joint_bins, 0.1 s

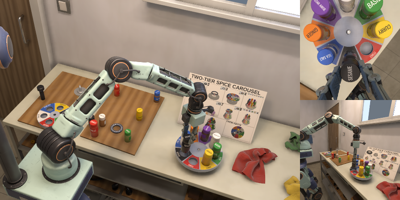R joints 24 50 -40 78 33 64 -28, 423 -439 186, -1 0 -100, -65 -76 1, 39. Torso joints 407. Base. Camera -556 -506 1302, 70 19 -68, 32 -94 6

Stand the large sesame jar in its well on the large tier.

128 129 129 129 128 126 128 60 129 128 128 128
